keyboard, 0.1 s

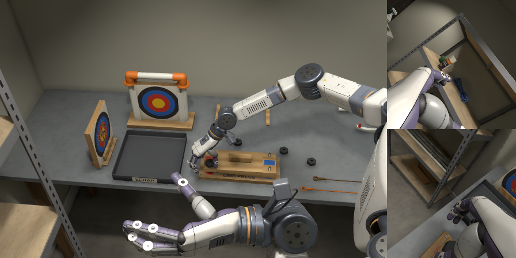R -10 1194 1020, 4 99 -14, -97 0 -26, 61, tips 16 3 124, 23 78 125, 6 79 125, -10 40 66, -22 39 60. L -86 537 387, -81 -9 58, 59 0 81, 96, tips 15 12 123, 21 -106 124, 4 -106 125, -13 -107 122, -28 -104 102. Base. Camera 2091, -3 70 72, 100 4 0

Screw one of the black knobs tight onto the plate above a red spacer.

R> d8 s1 q4 x12 thumb -1 2 0
